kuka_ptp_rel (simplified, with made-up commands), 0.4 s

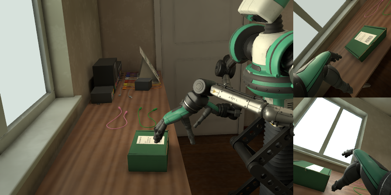R joints 19 62 -89 131 -88 -85 125, 333 -131 899, 88 20 -43, 46 -16 87, 96, tips 15 -12 123, 24 106 124, 6 107 125, -10 40 66, -21 39 59. L joints 38 69 -39 131 55 -66 32, 436 192 935, -1 -1 -100, -92 39 0, 96, tips 15 12 123, 21 -106 124, 4 -107 125, -13 -107 121, -28 -105 102. Torso joints 267. Base. Camera 540 1096 1371, -1 -96 -30, -100 3 -5

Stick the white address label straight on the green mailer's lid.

END
